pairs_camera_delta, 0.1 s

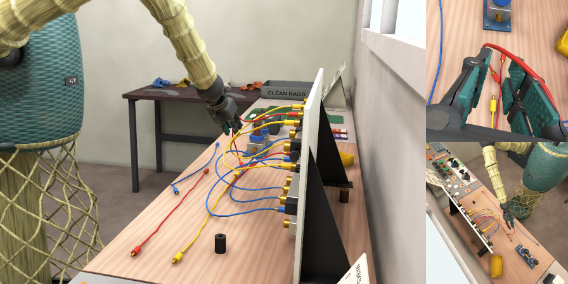R 69 -50 1505, 34 51 79, 87 14 -47, 25. Camera 527, 0 -96 -27

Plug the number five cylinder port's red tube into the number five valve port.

position x=-16 y=-29 z=-22 rotation rx=+0.0 ry=-0.5 rz=-0.1
